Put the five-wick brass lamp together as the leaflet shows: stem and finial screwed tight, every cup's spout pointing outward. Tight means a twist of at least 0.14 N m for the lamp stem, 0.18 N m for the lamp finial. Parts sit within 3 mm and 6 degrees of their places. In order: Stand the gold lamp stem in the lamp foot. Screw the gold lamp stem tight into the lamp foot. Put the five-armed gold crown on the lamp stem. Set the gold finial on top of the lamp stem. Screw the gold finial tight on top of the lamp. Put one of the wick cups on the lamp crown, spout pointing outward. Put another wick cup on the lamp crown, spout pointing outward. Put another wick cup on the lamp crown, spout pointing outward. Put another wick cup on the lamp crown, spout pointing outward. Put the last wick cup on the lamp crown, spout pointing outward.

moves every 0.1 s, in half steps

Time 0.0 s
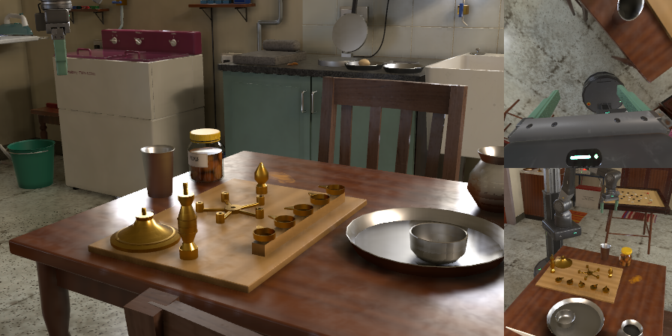C516 R397549610500600500525500403110e322461564

R500498498
B501502497
B504506489
R498500500 B509513479
B514520468
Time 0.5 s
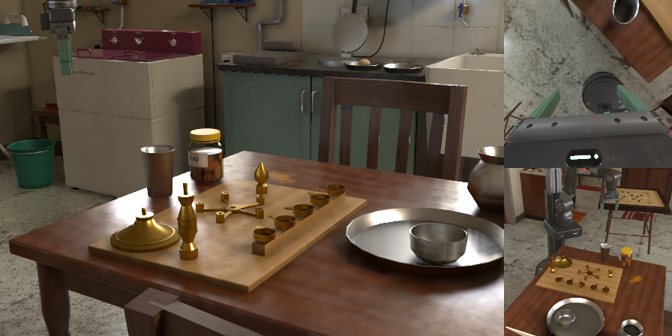C516 R401548609500600500521500402110e324461566

B518525457
B522530448
B526535441
B529539434
B532541428
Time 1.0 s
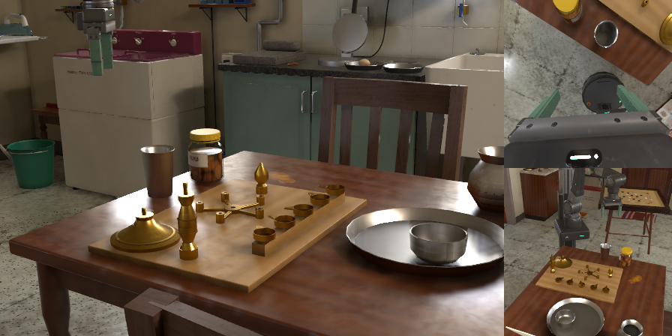C516 R423548604500600500499500400110e337461577

B534543423
B535545421
B535546420
B535545421
B534544423
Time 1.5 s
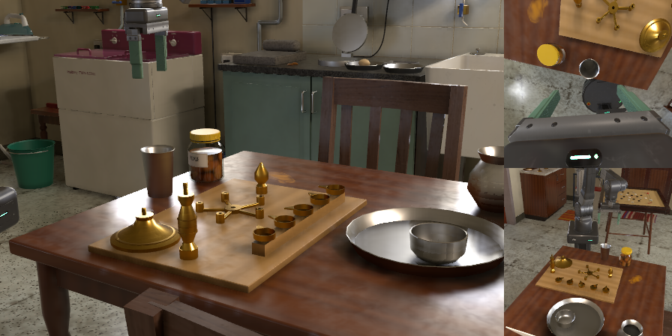C516 R450548589500600500470500405110e359461588

B533542426
B530540431
B527536438
B523532446
B519526454
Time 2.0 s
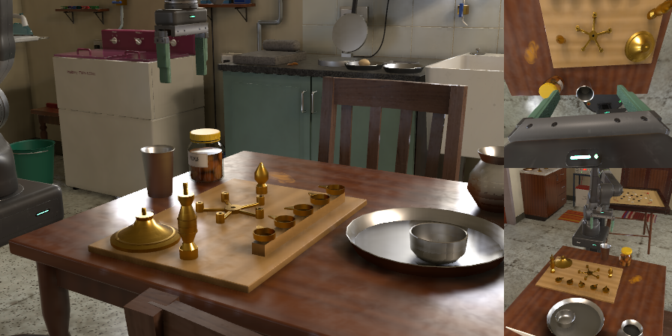C516 R467549571500600500448500414110e380461592

B515521464
B511515475
B506509485
hold
hold
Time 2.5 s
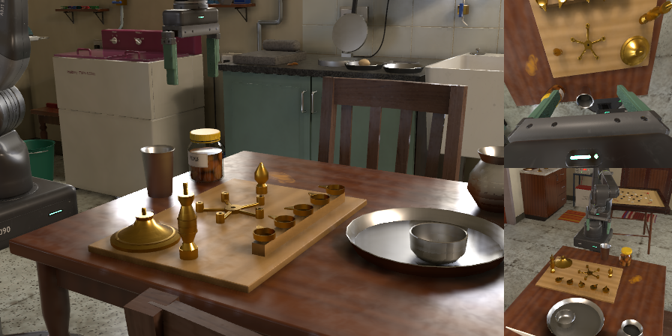C516 R471548566500600500443500418110e387461592

hold
hold
R499502484500496500460
R499504464500492500460
R500508434500476500460
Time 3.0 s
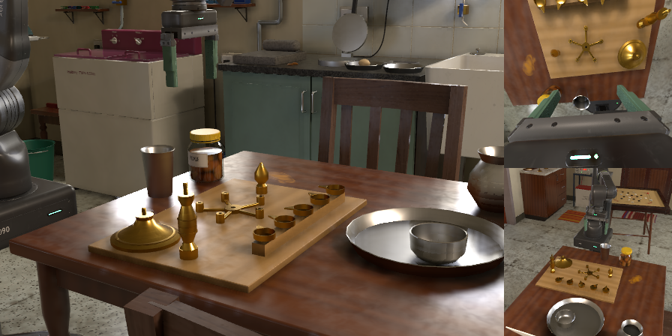C516 R471549562500600500445500416110e388461591

R500510410500460500500
R500514390500448500460
R499514380500442500478
R499518378498440500500
R499520378498440498500
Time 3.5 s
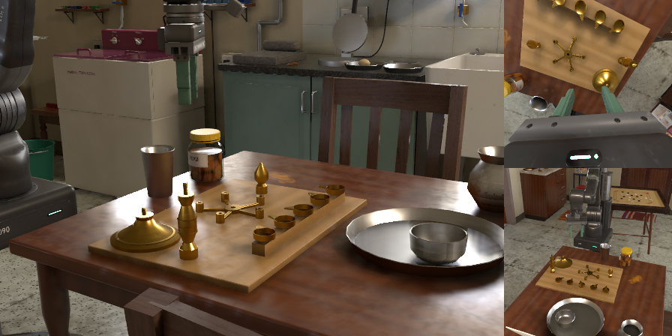C516 R471554530499600500495500400052e397465580

R501526379498440498500
R502532381498440500500
R500544390498440500500
R499556402498442500500
R500562432498454500500
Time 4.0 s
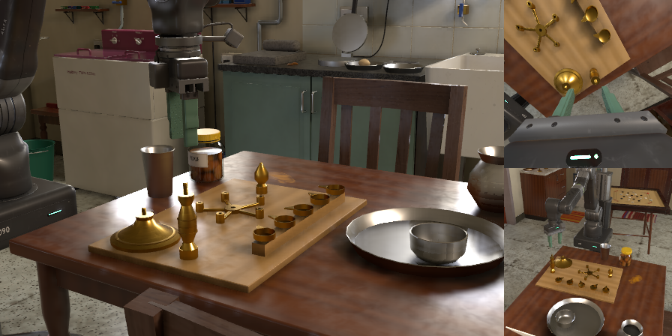C516 R471566500499600500547501412052e408475563

R500562460500470500500
R499548484500484498500
R498530496
R498512502
R500504502498500500500
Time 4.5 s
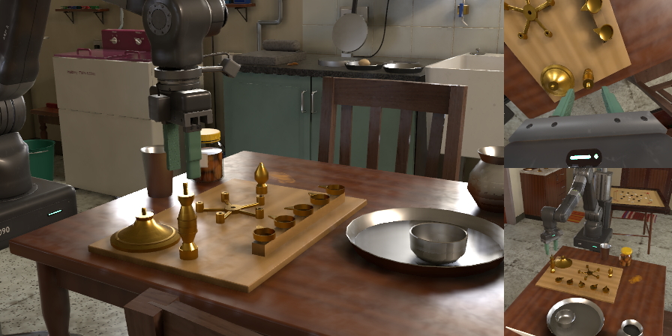C516 R471575497500600500556500417052e412479558

hold
hold
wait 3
R496496502
hold
hold
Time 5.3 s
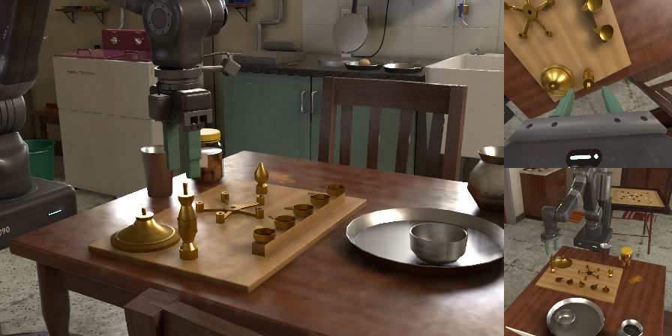C516 R471575497500600500556500417052e412479558

hold
R500516502
R500536502
R500562500
R500578500
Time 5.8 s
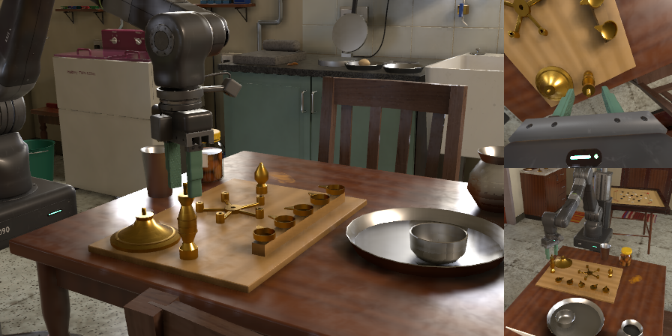C516 R472582497500600500556500417052e415481557

R500576500
R498562502
R498542502
R498526502
R500512500
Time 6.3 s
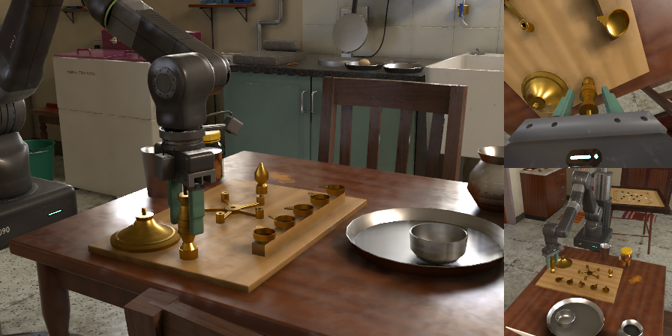C516 R472597497500600500556500417052e420486553

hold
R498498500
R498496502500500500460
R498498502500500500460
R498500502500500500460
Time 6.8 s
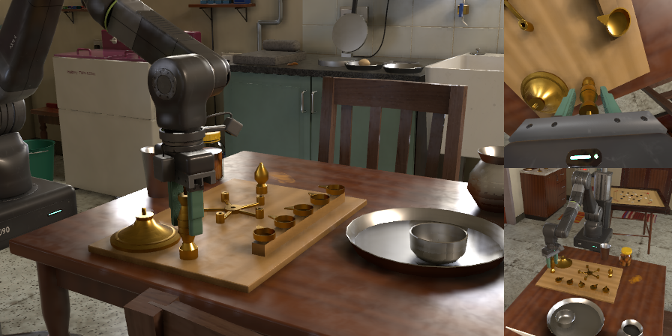C516 R472598497500600500556500417036e420486553

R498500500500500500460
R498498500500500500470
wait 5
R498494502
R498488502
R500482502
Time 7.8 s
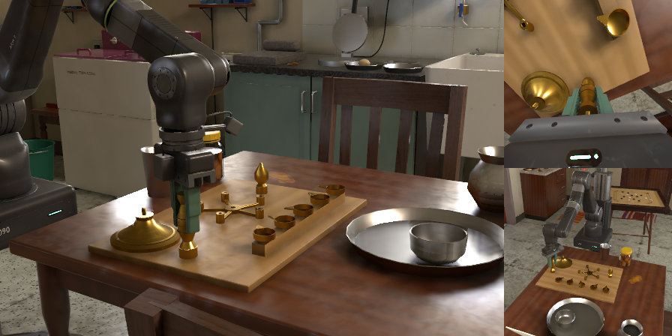C516 R472597497500600500556500417030e420486553

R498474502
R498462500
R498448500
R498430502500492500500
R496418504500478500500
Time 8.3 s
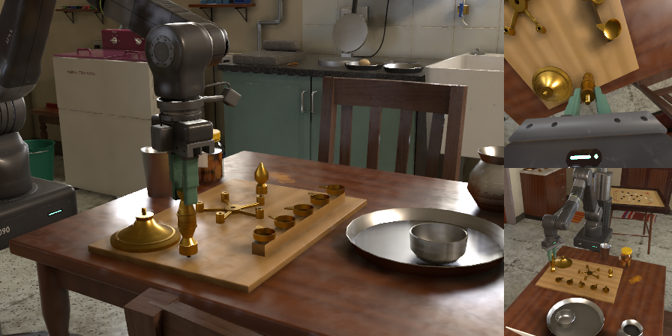C516 R471584497500600500560500420025e416482556

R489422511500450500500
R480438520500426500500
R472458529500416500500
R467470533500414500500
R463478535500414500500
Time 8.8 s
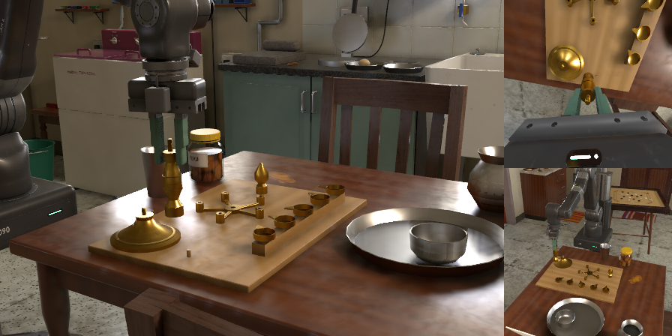C516 R465572504500600500598500478026e407474563

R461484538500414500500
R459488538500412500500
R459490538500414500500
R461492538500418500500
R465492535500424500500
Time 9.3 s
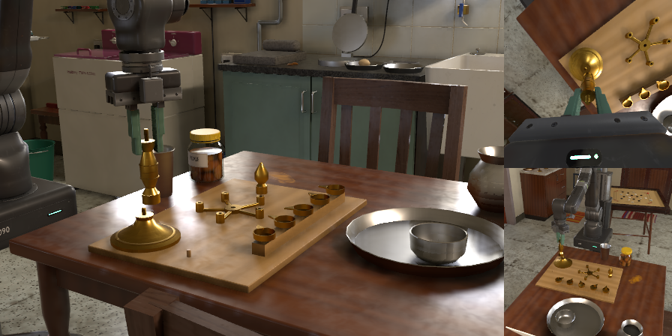C516 R456570513500600500588500548026e398467570

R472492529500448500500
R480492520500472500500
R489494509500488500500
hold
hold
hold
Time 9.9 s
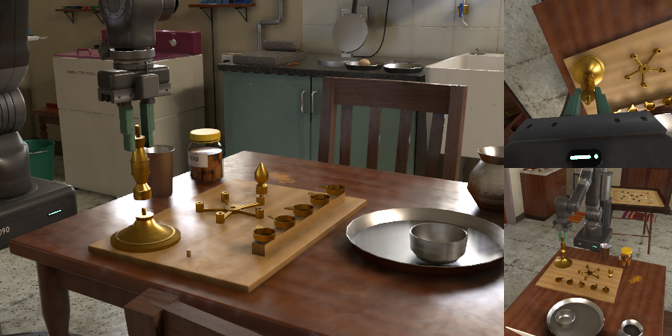C516 R452570517500600500572500569026e394465573

hold
R498500500
R500504500
R500506500
R500506500
R498506500
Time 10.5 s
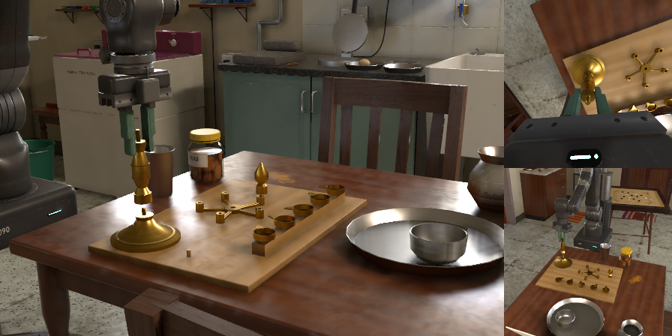C516 R452571517500600500572500569026e395466573

R498504500
R498504502
R498506502
R498506502
R498506500
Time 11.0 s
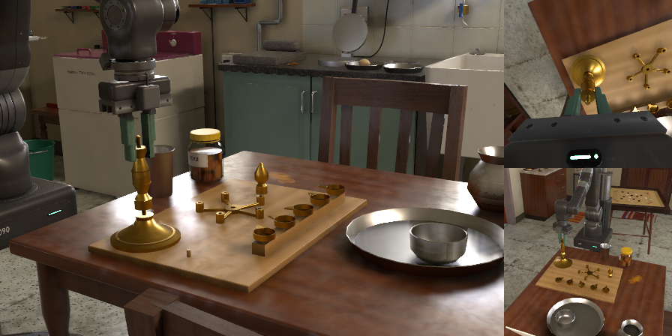C516 R452574517500600500572500569026e395466572

R498506500
R498504502
R498500502
hold
hold
R498496502
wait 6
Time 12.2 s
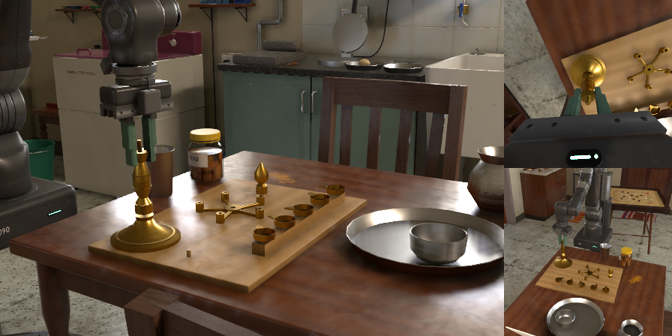C516 R452576517500600499572500569025e396467572

hold
R498498502500500500521
hold
hold
hold
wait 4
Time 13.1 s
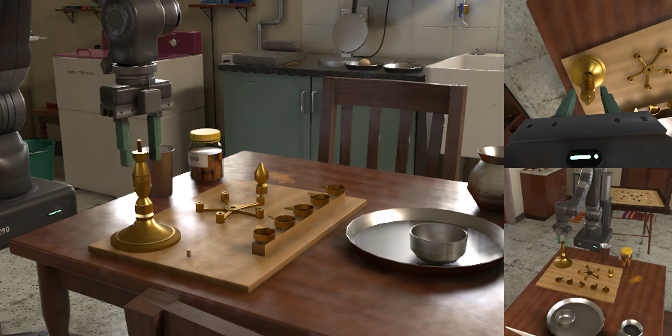C516 R452576517500600499572500569046e396467572

R496506500
R496512500
R496520500502500500500
R498526502
R500532502
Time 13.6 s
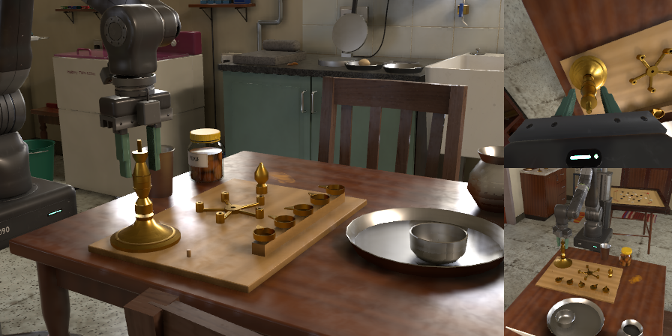C516 R452581517500600501572500569046e398468570

R500530502
R498522502
R498514502
R498506502
hold
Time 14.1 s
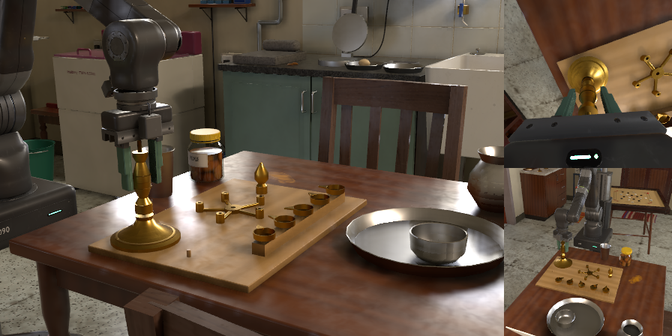C516 R452586517500600500572500569046e401469569

hold
R498498500500500500460
R498498500500500500460
R498498500500500500460
R498498502500500500466
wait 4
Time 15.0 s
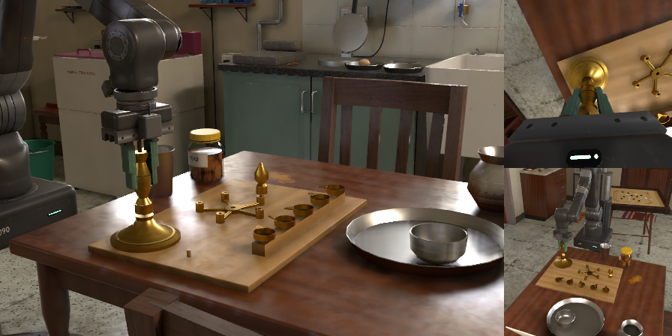C516 R452586517500600501572500569029e401469569

hold
hold
R498500500
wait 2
R498502502500546500500
R498502502500592500500
R498502500500610500500
R498502500500612500500
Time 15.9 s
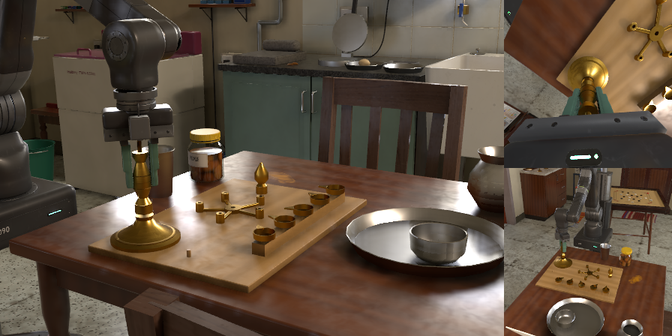C516 R452586517500600501599500513029e401469569

R498502500500614500500
R498502500500614500500
R498502500500612500500
R498502500500612500500
R498502500500614500500
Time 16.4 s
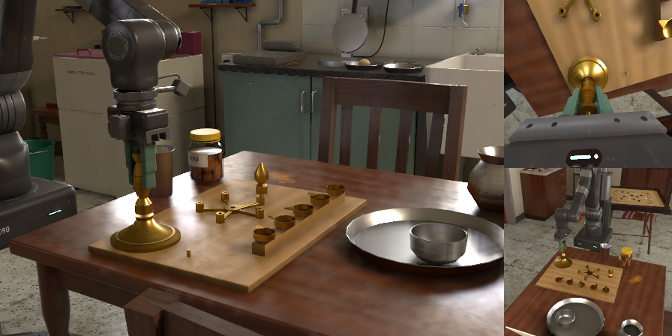C516 R452586517500600500561500421029e401469569

R498502500500614500500
R498502500500612500500
R498502500500612500500
R498502502500612500500
R498502502500614500500
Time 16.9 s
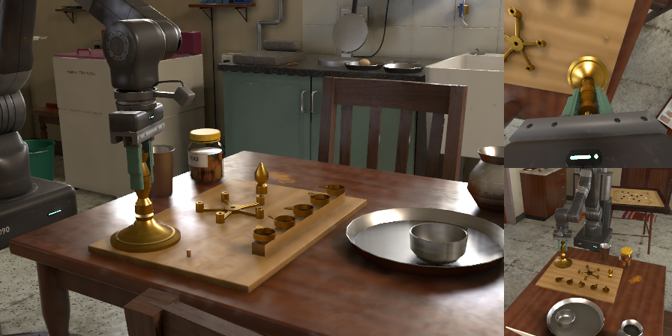C516 R452586517500600500463500407029e401469569

R498502502500614500500
R498502502500612500500
R498502502500612500500
R498502502500614500500
R498502502500614500500
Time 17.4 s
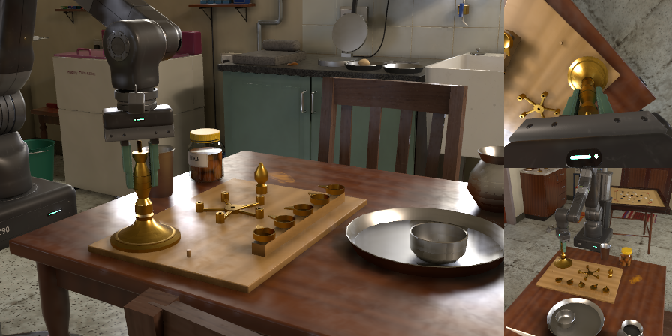C516 R452586517500600500401500486029e401469569

R498502502500612500500
R498502502500612500500
R498500502500614500500
R498500502500614500500
R498500502500612500500
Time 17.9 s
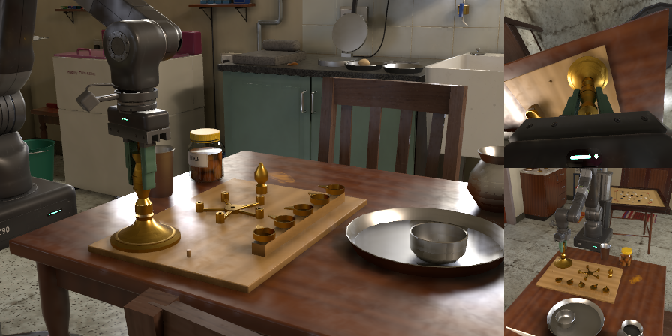C516 R452586517499600500430500572029e401469569

R498500502500610500500
R498500502500612500500
R498500502500612500500
R498500502500604500500
R498500502500566500500
